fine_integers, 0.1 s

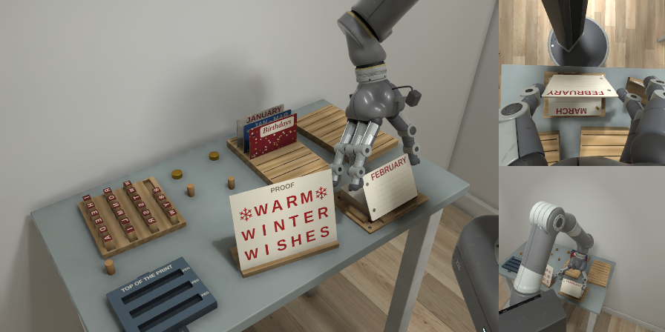R 217 -322 104, -21 38 -90, 81 58 6, 133, tips 0 -80 176, 30 111 167, 0 76 178, -30 111 167. Base. Camera 445 464 692, 5 -80 -60, -100 -4 -2
21747,-32240,10382,-12471,-24512,-3555,13286,0,-8015,17629,3034,11116,16660,0,7601,17792,-3034,11126,16739,0,0,0

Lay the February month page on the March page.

23070,-33953,9135,-12715,-24424,-3411,11787,0,-7723,17696,3034,11123,16652,0,7184,17861,-3034,11191,16687,-2,0,-1
